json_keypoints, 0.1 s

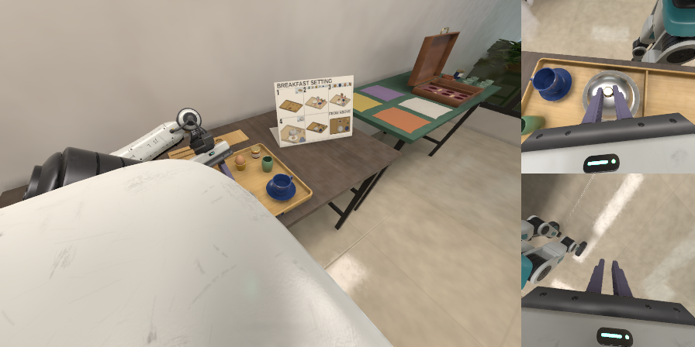R 289 -391 1009, 0 0 -100, 44 -90 0, 18. L 244 398 911, 13 -56 -82, -98 -22 0, 23. Base. Head 54 46. Camera 117 66 1368, 41 57 -72, 81 -58 0
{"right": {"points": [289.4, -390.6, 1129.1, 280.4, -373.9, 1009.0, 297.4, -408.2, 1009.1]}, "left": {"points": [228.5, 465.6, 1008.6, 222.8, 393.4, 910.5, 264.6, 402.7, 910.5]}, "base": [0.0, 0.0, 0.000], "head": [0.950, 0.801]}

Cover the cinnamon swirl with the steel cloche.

{"left": {"points": [228.3, 465.4, 1008.6, 208.6, 390.2, 910.5, 278.7, 405.9, 910.6]}, "base": [0.1, 0.0, 0.000]}
